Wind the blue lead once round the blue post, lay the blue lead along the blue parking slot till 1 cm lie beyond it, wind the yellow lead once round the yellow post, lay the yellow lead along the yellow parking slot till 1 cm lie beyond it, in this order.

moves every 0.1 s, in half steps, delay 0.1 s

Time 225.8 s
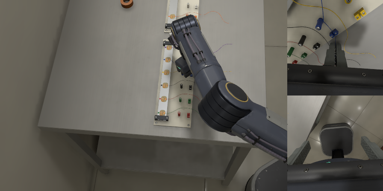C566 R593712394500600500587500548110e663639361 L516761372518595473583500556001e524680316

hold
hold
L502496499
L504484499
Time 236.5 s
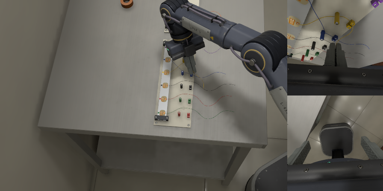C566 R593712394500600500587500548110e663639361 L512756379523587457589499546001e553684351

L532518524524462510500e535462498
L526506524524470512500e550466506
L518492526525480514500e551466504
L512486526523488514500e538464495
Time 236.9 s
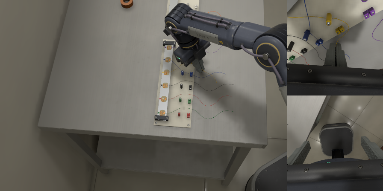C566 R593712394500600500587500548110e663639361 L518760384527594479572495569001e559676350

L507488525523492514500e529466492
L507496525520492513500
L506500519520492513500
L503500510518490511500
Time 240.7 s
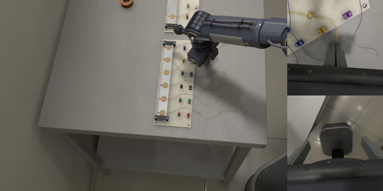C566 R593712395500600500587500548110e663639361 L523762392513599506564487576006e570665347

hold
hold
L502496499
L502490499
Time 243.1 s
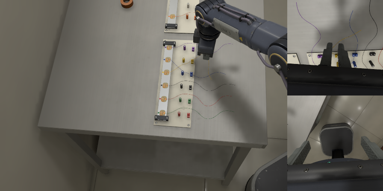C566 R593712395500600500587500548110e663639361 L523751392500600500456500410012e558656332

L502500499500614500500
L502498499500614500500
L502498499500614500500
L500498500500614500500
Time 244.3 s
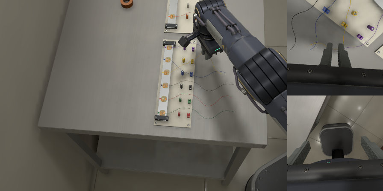C566 R593712394500600500587500548110e663639361 L523752393500600500468500595012e543661324

L502506499500582500500
L502506499500558500500
L502504499500532500500
L502500499500514500500
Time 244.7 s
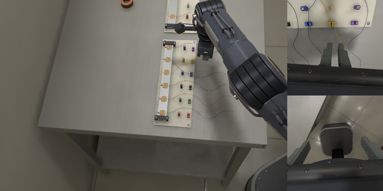C566 R593712394500600500587500548110e663639361 L523754393500600500529500596012e539664323

hold
hold
hold
L502494501501502502500
L504490505501504504500
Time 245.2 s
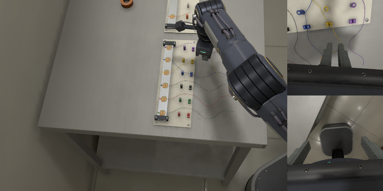C566 R593712394500600500587500548110e663639361 L523754393500600500532500595012e539664323

L505492511504508505500
L504498515504510507500
L506504513502510508500
L505510509502508508500
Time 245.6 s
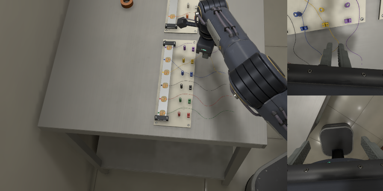C566 R593712394500600500587500548110e663639361 L523753395497600501537500593012e540664324

L503512503
L500508500
hold
L502500499
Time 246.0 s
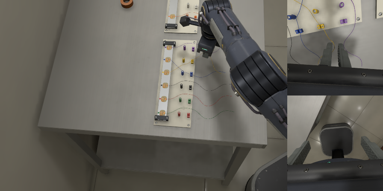C566 R593712394500600500587500548110e663639361 L523756396494600502540500592012e540664325

hold
hold
L501492498504502505500
L499486496505504509500
L499486496505504509500
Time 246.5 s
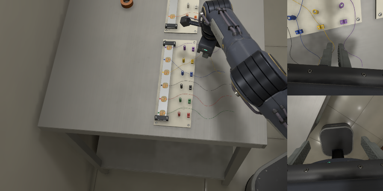C566 R593712394500600500587500548110e663639361 L523755396491599504541500591012e541663324

hold
L502496499
hold
L502498499500500500497
hold
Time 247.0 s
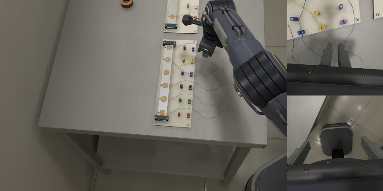C566 R593712394500600500587500548110e663639361 L523754396489599505542500591012e542662323

hold
L502498499500500500497
hold
hold
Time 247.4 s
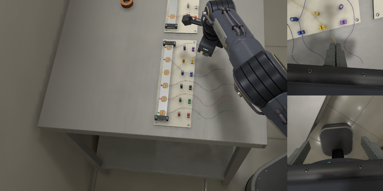C566 R593712394500600500587500548110e663639361 L523754396489599505542500591001e542662323

hold
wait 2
L501498498500500500508
hold
hold
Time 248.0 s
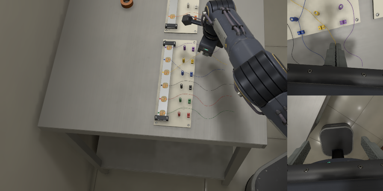C566 R593712394500600500587500548110e663639361 L523754396489599505542500591001e542662323

hold
hold
hold
L498496499501500504500
L496494499502500508497
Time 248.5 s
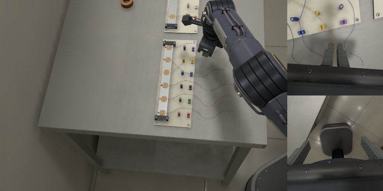C566 R593712394500600500587500548110e663639361 L523754396489599505542500591007e542662323

L498494499
hold
hold
hold
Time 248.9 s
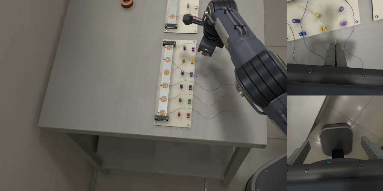C566 R593712394500600500587500548110e663639361 L522753396486599506542500591001e543661323

hold
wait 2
L507500508498470492500
L509500518498442486500
L506502529497426482500
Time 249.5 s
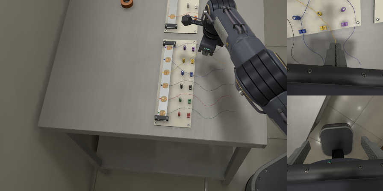C566 R593712394500600500587500548110e663639361 L523754398490599503524500597001e543663326

L497502532498424480500
L488502537502422479500
L481502541505422480500
L476500538508426483500
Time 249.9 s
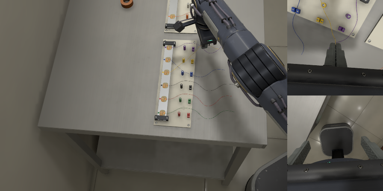C566 R593712395500600500587500548110e663639361 L521754405502600501475500597001e542669332

L470498534510426483500
L467494528514428483500
L467492522515434485500
L479494512510458493500
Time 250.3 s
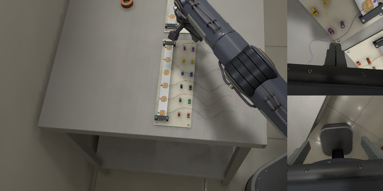C566 R593712394500600500587500548110e663639361 L514754412511599512430499571001e540676335

hold
hold
L501498498500500500500
hold
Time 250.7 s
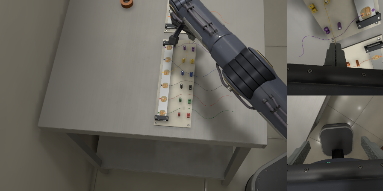C566 R593712394500600500587500548110e663639361 L512753413512598517422499562001e538676334

L501498498502498499500
L496494499505482496500
L486488502508464493500
L476486503513452494500
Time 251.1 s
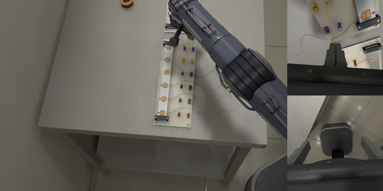C566 R593712394500600500587500548110e663639361 L511753413512597520416499555001e538675333

L472488504515450494500
L467494501515446496500
L461500501516442497500
L458508500515438500500
